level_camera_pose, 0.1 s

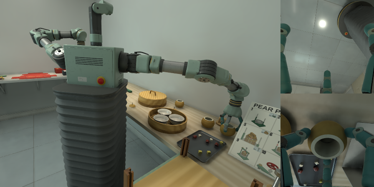R 565 425 729, 0 100 0, 20 0 -98, 72, tips 0 -43 146, 39 22 146, -38 22 146. L -488 140 1184, 0 100 0, 99 0 -14, 142, tips 0 82 147, 71 -41 147, -71 -41 147. Base. Camera 490, 2 30 95, 100 -5 0
R641606432500600500520500402072t500500500i500500500m500500500 L378535546500600500599500486142t500500500i500500500m500500500 B500500500

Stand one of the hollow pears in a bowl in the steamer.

R641596432500600500520500402057t500518496i477487493m523485493
